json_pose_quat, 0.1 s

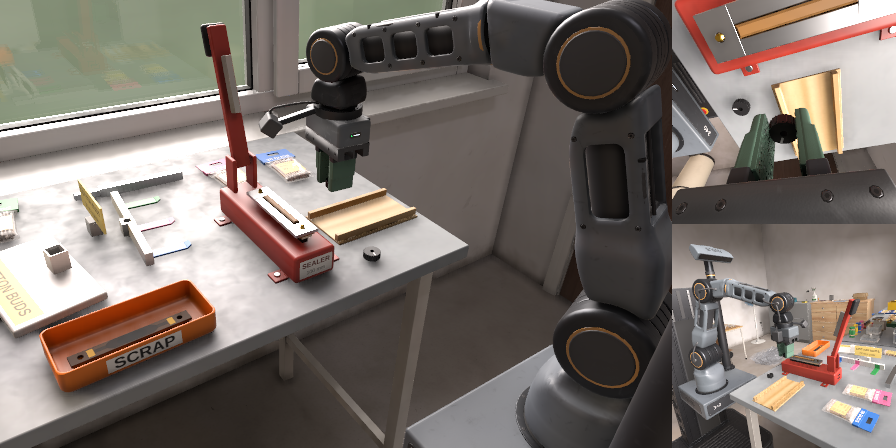R 473 119 114, -1 0 -100, 100 -5 -1, 23. Camera -149 563 504, 69 -50 -53, -56 -83 5
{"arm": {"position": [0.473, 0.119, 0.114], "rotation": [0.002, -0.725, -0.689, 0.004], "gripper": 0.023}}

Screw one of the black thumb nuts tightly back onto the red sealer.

{"arm": {"position": [0.497, 0.149, 0.115], "rotation": [0.002, -0.590, -0.807, 0.002], "gripper": 0.000}}
